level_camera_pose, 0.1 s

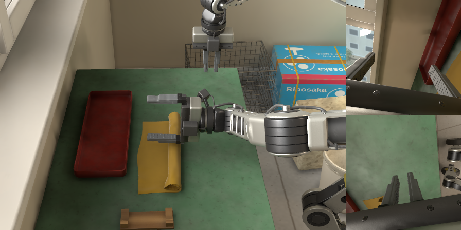R 111 739 1184, 0 100 0, 100 0 -1, 18. L -53 734 933, -100 -2 1, -2 100 0, 110. Base. Camera 1631, 0 61 79, 100 0 0
R528685546500600500600500499018 L487684483400498501498600500110 B500500500

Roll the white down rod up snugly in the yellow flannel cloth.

L496684483400497500497600500110
